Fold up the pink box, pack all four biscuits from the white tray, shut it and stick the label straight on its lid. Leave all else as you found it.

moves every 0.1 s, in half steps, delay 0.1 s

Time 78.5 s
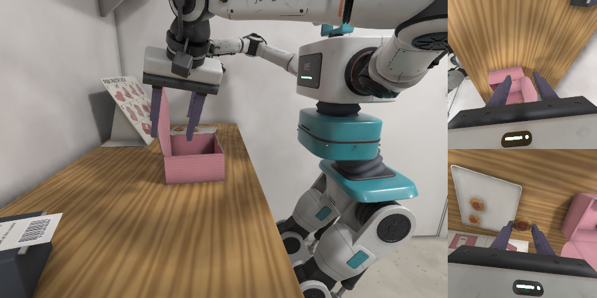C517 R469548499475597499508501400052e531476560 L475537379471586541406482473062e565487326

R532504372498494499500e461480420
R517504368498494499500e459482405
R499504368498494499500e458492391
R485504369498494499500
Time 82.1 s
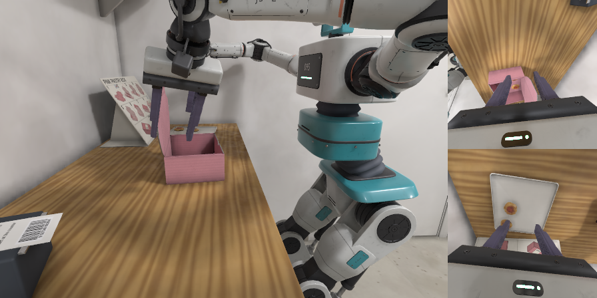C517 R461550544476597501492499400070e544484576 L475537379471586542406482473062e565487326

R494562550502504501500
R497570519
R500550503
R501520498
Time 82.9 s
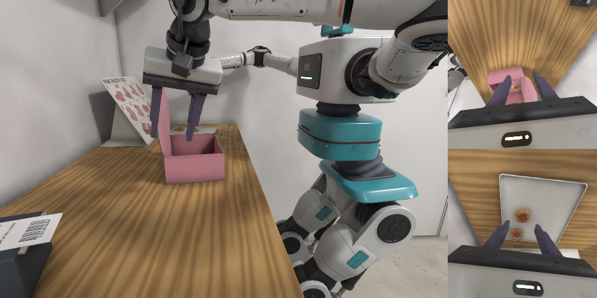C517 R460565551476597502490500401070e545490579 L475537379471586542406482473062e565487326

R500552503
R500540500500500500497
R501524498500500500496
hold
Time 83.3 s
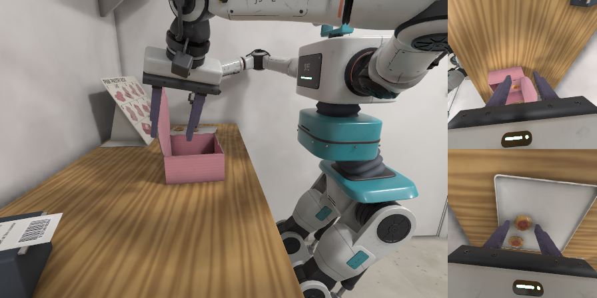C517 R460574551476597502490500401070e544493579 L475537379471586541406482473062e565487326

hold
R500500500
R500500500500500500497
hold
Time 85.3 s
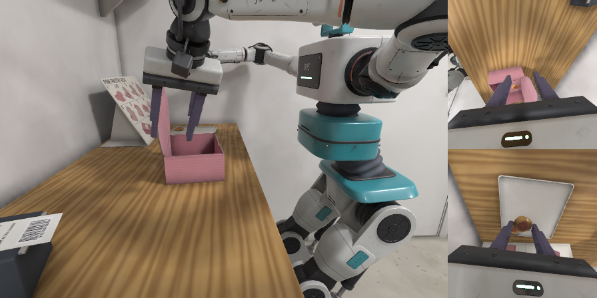C517 R462550542475597502491500400052e545485577 L475537380471586541406482473062e565487326

R524482379501492498500e469470463
R526500373500492500500e464472456
R528502371498492499500e462472449
R529502370498492499500e458474441
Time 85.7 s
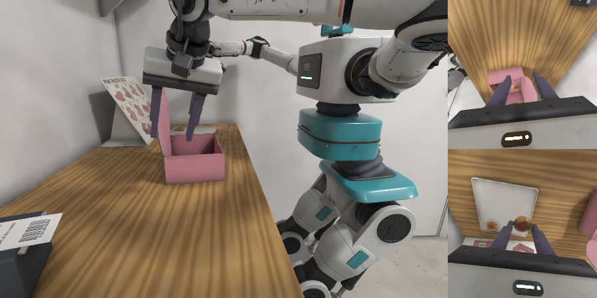C517 R468548515476597501497501400052e537478567 L475537380471586541406482473062e565487326

R526502370500492500500e456478434
R526502370498492499500e457480427
R528502371497492500500e459482421
R528502371497492500500e462486415
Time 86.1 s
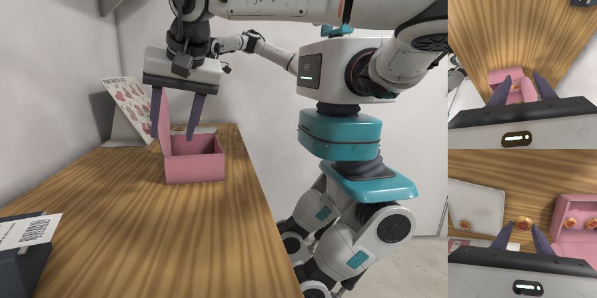C517 R473549489476597500502501400052e529474555 L475537379471586541406482473062e565487326

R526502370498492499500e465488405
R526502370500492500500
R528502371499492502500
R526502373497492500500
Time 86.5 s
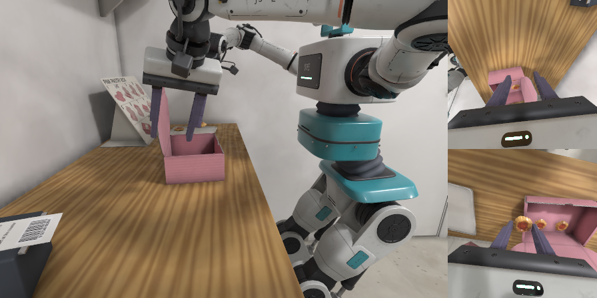C517 R479549457476597499509501400052e520472528 L475537379471586541406482473062e565487326

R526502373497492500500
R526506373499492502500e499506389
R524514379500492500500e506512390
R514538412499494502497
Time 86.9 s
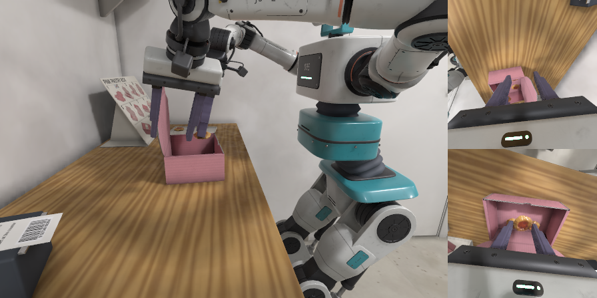C517 R485551429477597497515501401051e519474503 L475537379471586541406481473062e565487326

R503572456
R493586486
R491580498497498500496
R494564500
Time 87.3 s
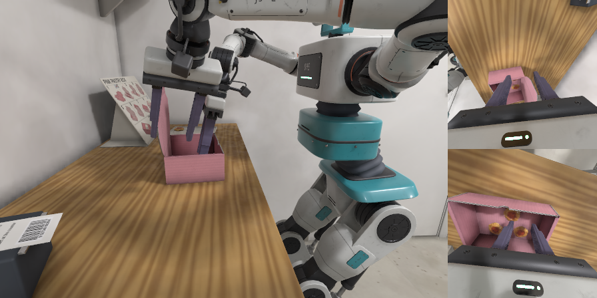C517 R485565423476597497516500401047e518481496 L475537380471586541406482473062e565487326

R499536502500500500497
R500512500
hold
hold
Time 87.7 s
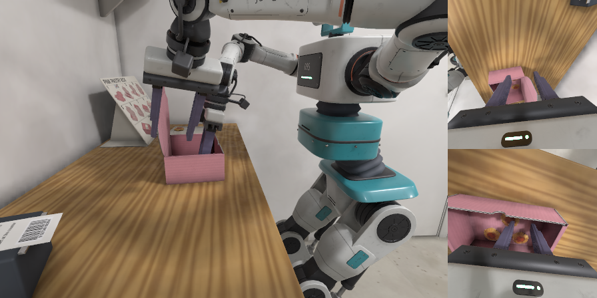C517 R485572423476597497516500401044e517485496 L475537379471586541406482473062e565487326

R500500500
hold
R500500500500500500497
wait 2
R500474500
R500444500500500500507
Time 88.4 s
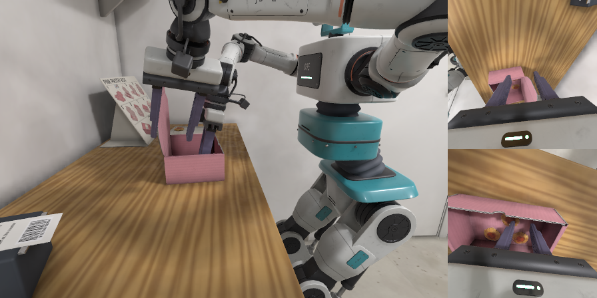C517 R485570423476597497516501401041e517484496 L475537379471586541406482473062e565487326

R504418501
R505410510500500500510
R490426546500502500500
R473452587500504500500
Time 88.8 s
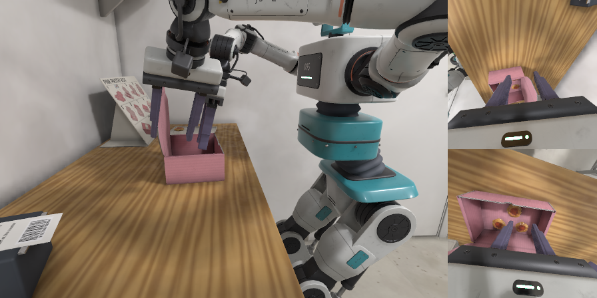C517 R484552427476597497516500401051e519475502 L475537379471586542406482473062e565487326

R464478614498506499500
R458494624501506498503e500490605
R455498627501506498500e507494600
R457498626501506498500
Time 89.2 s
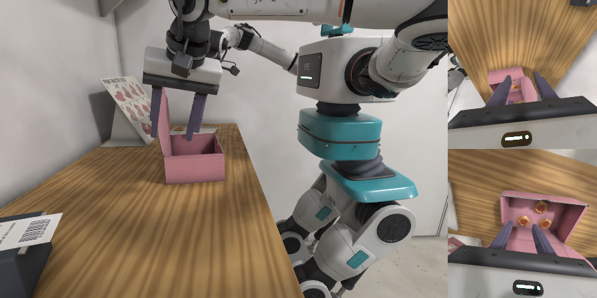C517 R477549450476597497512500401054e518473519 L475537380471586542406482473062e565487326

R458500627501506498500
R458500627503506500503
R457500626502506501500
R457498626500506500500e528512576
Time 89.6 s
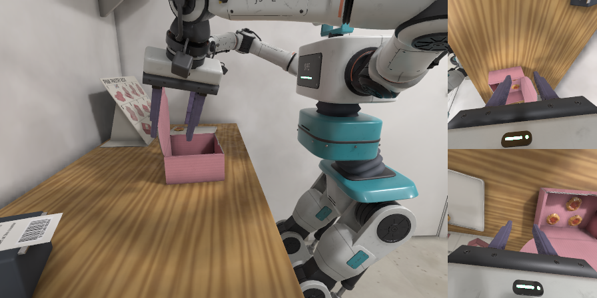C517 R466549482476597498507500400057e523476546 L475537379471586542406482473062e565487326

R458500627501508498500e530512567
R457498626502508501503e527514557
R457500626502506501500
R457498626500506500500
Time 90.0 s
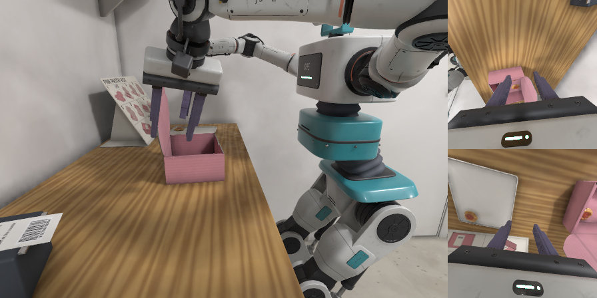C517 R457548510476597499502499400060e530480560 L475537379471586542406482473062e565487326

R458498627501506498500
R457498626502506501503
R457498626502506501500e509514518
R456502623502506501500e504510508
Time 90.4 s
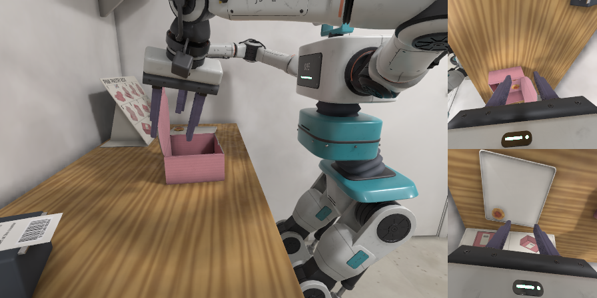C517 R448548538476597500498499400063e533484567 L475537379471586542406481473062e565487326

R465524604502506501500
R473550579
R484566544502502501500
R494566513502502501500
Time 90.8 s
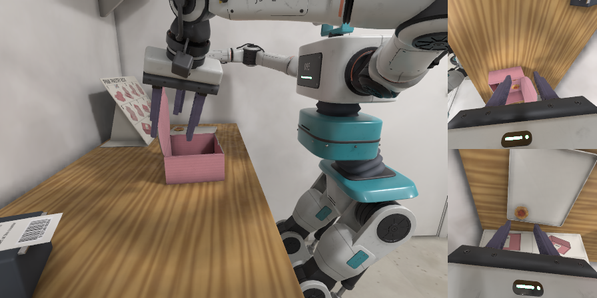C517 R442557556476597500495499400063e532490568 L475537380471586541406482473062e565487326

R498542499
hold
hold
hold
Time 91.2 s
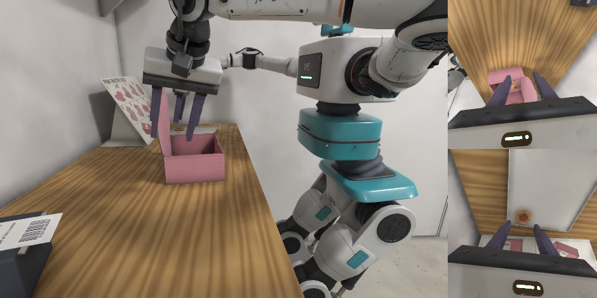C517 R442563556476597501495500400063e532492568 L475537379471586541406482473062e565487326

hold
R498526499
R497550500
R497552500
R498540499500500500497
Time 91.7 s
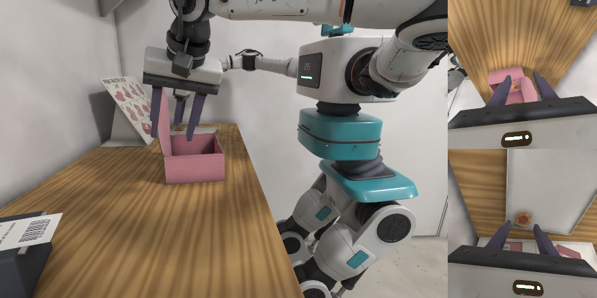C517 R441570556476597501495500400063e531495568 L475537379471586541406482473062e565487326

R501522498500500500496
R500508500
R500502500500500500497
hold
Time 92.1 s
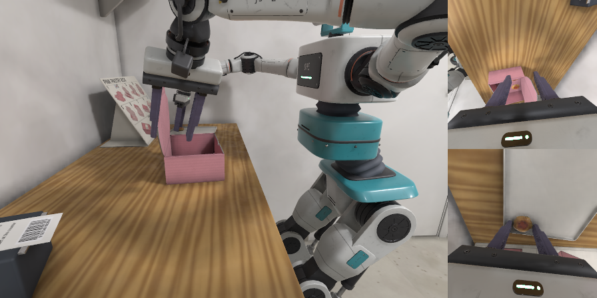C517 R441574556476597501495500400056e531497568 L475537379471586541406482473062e565487326

R500500500500500500497
hold
R500500500500500500497
hold
R500496500
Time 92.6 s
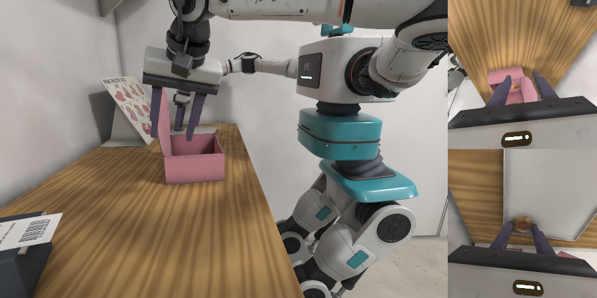C517 R441574556476597501495500400052e531497568 L475537379471586541406482473062e565487326

R500472500
R498444499
R501418496
R506406484e507458495
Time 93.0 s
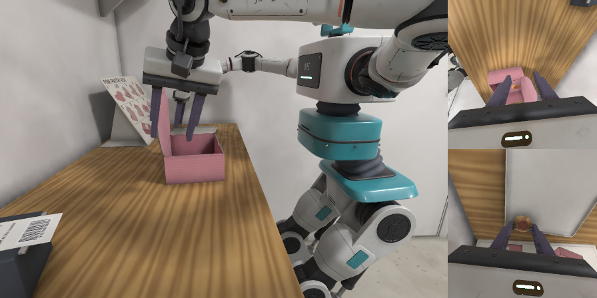C517 R441566556476597501495500400052e532493568 L475537379471586541406482473062e565487326

R519414453500504500500e510452495
R531432417500506500500
R541462393501506498500
R545488381501506498500
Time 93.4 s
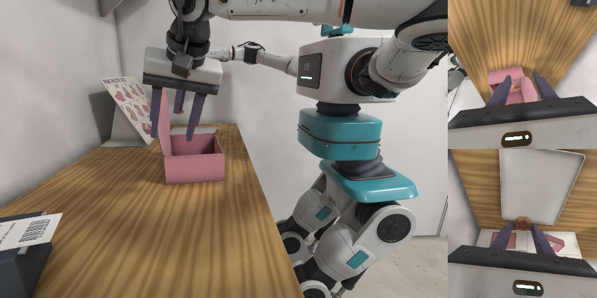C517 R446548542475597502492500400052e533484566 L475537379471586542406482473062e565487326

R547502377498508499500
R547504377498508499500e483476467
R547504377498506499500e479472456
R548502375498506499500
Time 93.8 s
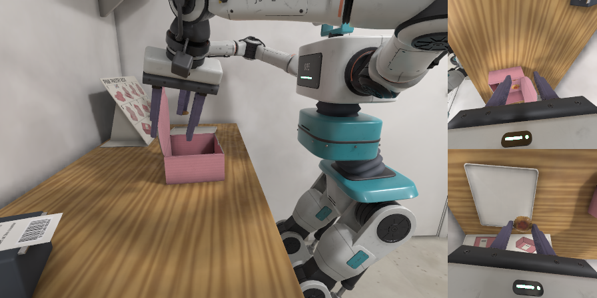C517 R456548515476597504486500401052e530478559 L475537380471586541406482473062e565487326

R548502375498508499500
R547502377498508499500
R547504377498506499500
R546502374498506499500e476480414
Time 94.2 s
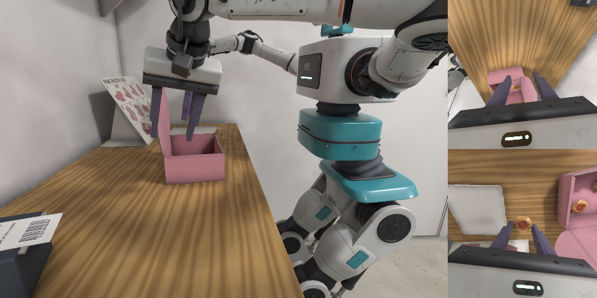C517 R467549488476597505480500402052e523474544 L475537379471586541406482473062e565487326

R548502375498506499500e479480407
R547502377499506502500e484486405
R543510384499506502500e486498405
R537524398498506499500e491506411
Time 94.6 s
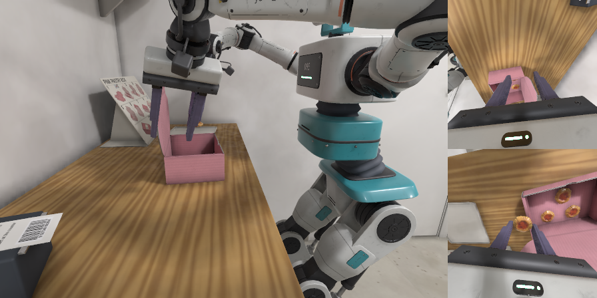C517 R477550460476597506475500403052e519471522 L475537379471586541406481473062e565487326

R523550436498504499500
R508574475
R498582496
R497576500
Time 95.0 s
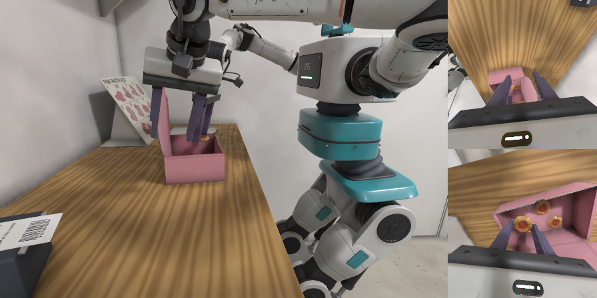C517 R481562448477597507473501404052e516478513 L475537380471586541406482473062e565487326

R499560502
R499542502499500502510
R499522502
hold
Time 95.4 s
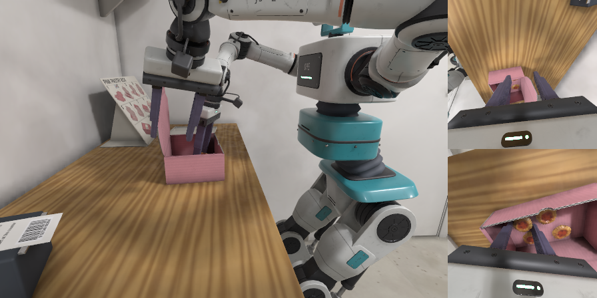C517 R480574448477597507473500404052e515482512 L475537379471586541406482473062e565487326

hold
hold
hold
hold
hold
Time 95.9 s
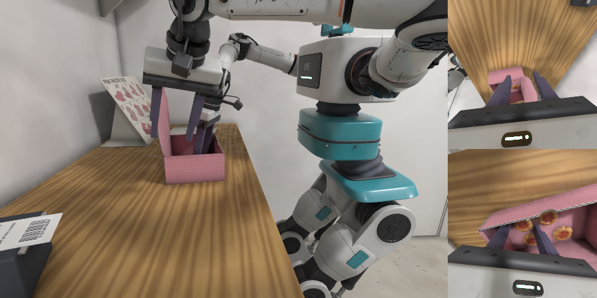C517 R480574449477597506473500404062e515483512 L475537379471586541406482473062e565487326

R501466498
R503430500
R504404498
R504400498498504499503 L500490500
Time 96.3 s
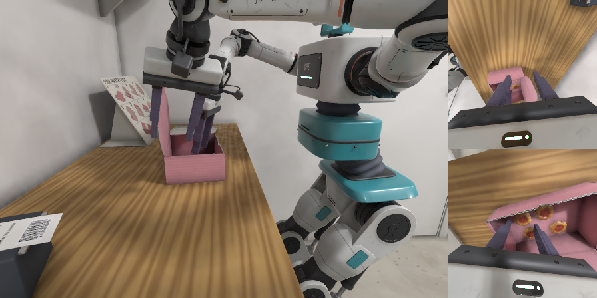C517 R481561448476597506473499404062e517476514 L475537380471586542406482473062e565487326

R504422501494526498500e517462504 L500454500
R506454505488550495505e512474505 L500414500
R506476508484564494500e508484509 L500390500
R504488508481572494504 L500386503
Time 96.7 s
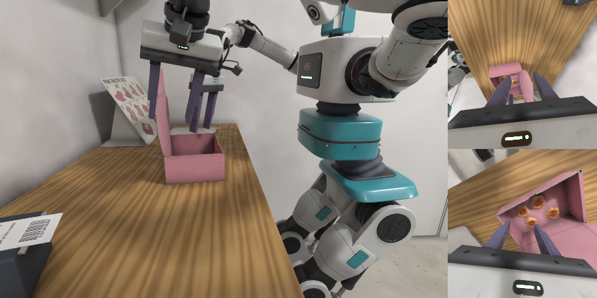C517 R482549449481598505443493418067e520470516 L475521379471586542406481473062e564481329

R505494507478580495500 L507406504
R505492507477586493503 L512432505
R506492508475590492500 L515468507500502500500
R506492508475590492504e511484527 L519506508e514500493
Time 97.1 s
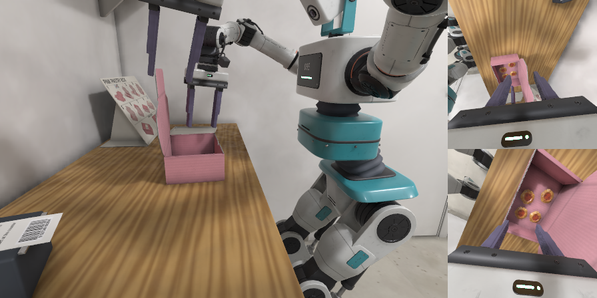C517 R483547451487599497405487471074e521469521 L477505381471586542405481473062e562476331

R504490508477588493500 L520548507e523518483
R503490505480584493503 L520582507e523534475
R503492505480578493500 L518606507500502500500e525544474
R503494505481570494500 L507614504e514544480
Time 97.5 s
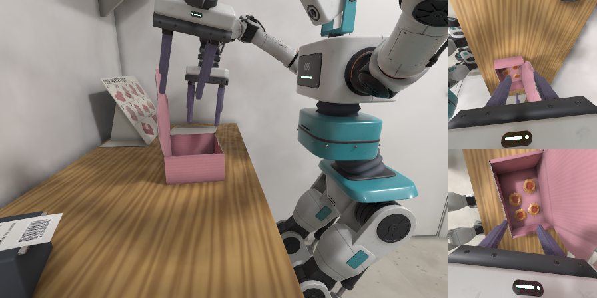C517 R484545452488599490405491529081e523465525 L481518382472586541405481474062e566480328

R500504506485554496500 L472596500e487526497
R500512503490538497500 L433570493e450504518
R499520502494520498500 L408540491e429492534
R500520500 L401514487500500500500e421490543
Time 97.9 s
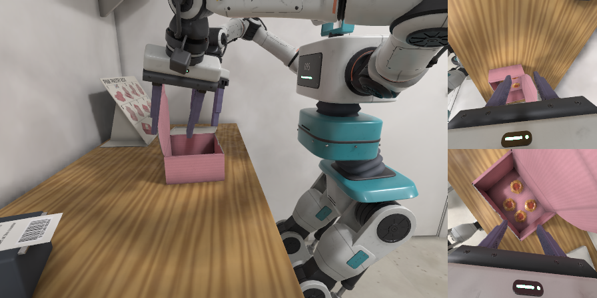C517 R484547453486598485422498563081e525463529 L469538381472587542405482475062e559485329

R502518501 L413500489e428492544
R500514500 L430500490e444498539
R500508500 L460498495e471500522
L486498498
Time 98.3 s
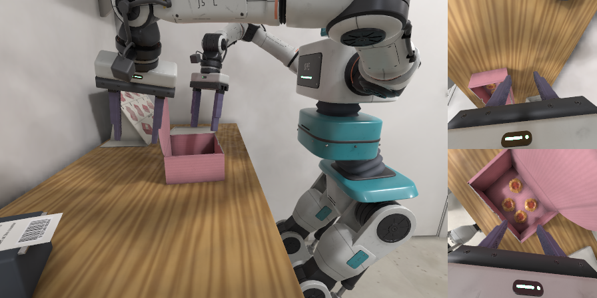C517 R484550453486598485422499563081e524464529 L455538379473587542405482475062e547485338

hold
hold
R500516500 L496500515500500500500
R500532500 L494500529
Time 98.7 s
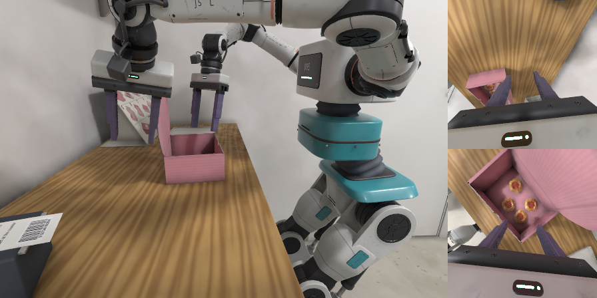C517 R484550453485598484422498563081e524464529 L454538379472586542405482475062e547485338

R500538500 L492500535500502497500
R500534500 L496500533
R500520500 L519500524
L541502514
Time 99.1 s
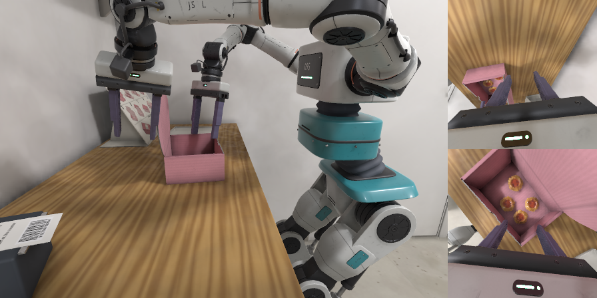C517 R484556453485598484422498563081e523466528 L455538387474587542405483476062e545484339

R502518501501500498500 L548502514503500497500e533494476
L549502520502502494500e527492484
L541500532503506490500
L532502546503508484500
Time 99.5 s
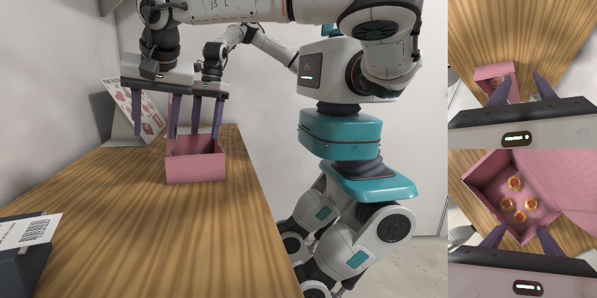C517 R484556453485598485422498563081e523466528 L465539391477587543404486477062e551483336

R500518500 L516502555506510481500
L503500558507512480500
L492494556510508488500
L486488554512502495460e470498527
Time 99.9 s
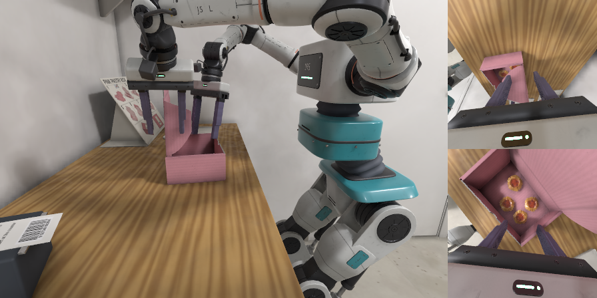C517 R484556453485598485422498563081e523466528 L467538403491587548401499484062e543483342

L481488541510500498460e479496522
L481492529506500500460e482498519
L487496515
hold
